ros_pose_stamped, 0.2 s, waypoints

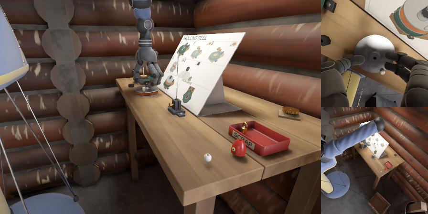R 657 -7 879, 0 0 -100, 47 -89 -1, 50, tips 0 -36 158, 15 35 160, -15 37 160. Base. Camera 404 -792 1083, 36 86 -36, 92 -38 0
pose: {position: {x: 0.6571, y: -0.0074, z: 0.8793}, orientation: {x: -0.971, y: -0.240, z: 0.001, w: 0.002}}
gripper: {position: 0.0498}
thumb: {thumb_x: 0.0000, thumb_y: -0.0361, thumb_z: 0.1583}
index: {index_x: 0.0152, index_y: 0.0350, index_z: 0.1602}
middle: {middle_x: -0.0152, middle_y: 0.0374, middle_z: 0.1602}
base: {forward: 0.0000, left: 0.0000, turn_left: 0.000}

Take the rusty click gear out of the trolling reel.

pose: {position: {x: 0.6537, y: 0.0095, z: 0.9116}, orientation: {x: -0.976, y: -0.216, z: 0.003, w: 0.001}}
gripper: {position: 0.0491}
thumb: {thumb_x: 0.0000, thumb_y: -0.0360, thumb_z: 0.1584}
index: {index_x: 0.0152, index_y: 0.0347, index_z: 0.1603}
middle: {middle_x: -0.0152, middle_y: 0.0356, middle_z: 0.1602}
